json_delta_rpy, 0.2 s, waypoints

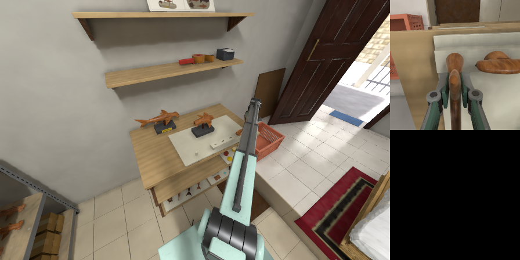R 598 -726 123, 0 0 -100, -1 100 0, 16. Base. Camera 28 130 877, 65 -36 -67, -48 -88 0

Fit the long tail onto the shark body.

{"arm": {"position": {"x": 0.0, "y": 0.0, "z": 15.8}, "grip": 0.00}, "base": {"forward": 0.2, "left": 0.0, "turn_left": 0.0}}
